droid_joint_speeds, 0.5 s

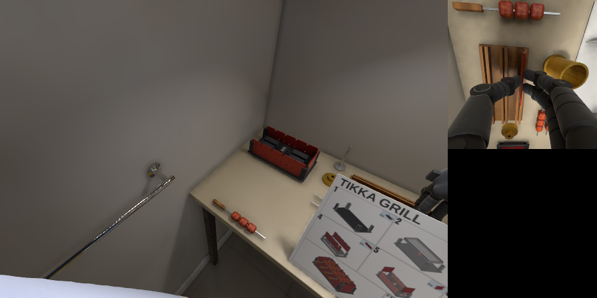R joints 116 46 -128 109 -68 13 -21, 708 -325 82, -6 1 -100, -99 16 6, 0, tips 0 -12 176, 15 9 178, -15 9 178. Torso joints 702. Base. Camera 128 34 662, 63 37 -69, 50 -87 -1

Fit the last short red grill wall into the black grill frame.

[0.06, -0.05, 0.03, 0.01, -0.03, 0.08, 0.16, 1.00, 0.000, 0.012, -0.007, 0.000, -0.010, -0.004, 0.000, -0.010, -0.005, 0.002, 0.000, 0.000, 0.000]
